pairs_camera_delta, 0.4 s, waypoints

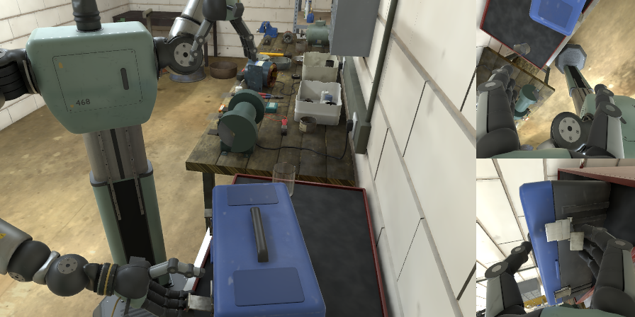R -95 263 692, 96 18 19, -25 83 50, 79, tips 0 -49 145, 23 48 147, 0 48 147, -23 47 147. L -37 -251 838, 0 85 53, -93 19 -32, 126, tips 0 76 145, 23 -74 147, 0 -74 147, -23 -74 147. Camera 1687, 0 -85 -53

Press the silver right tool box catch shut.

R: position x=+16 y=-23 z=-12 rotation rx=-0.9 ry=-8.0 rz=+12.7 grip=-1 thumb thumb_x=+0 thumb_y=+0 thumb_z=+0 index index_x=+0 index_y=-1 index_z=-1 middle middle_x=+0 middle_y=-1 middle_z=+0 ring ring_x=+0 ring_y=+0 ring_z=+0 | L: position x=+0 y=+0 z=+1 rotation rx=-0.1 ry=+0.0 rz=+0.0
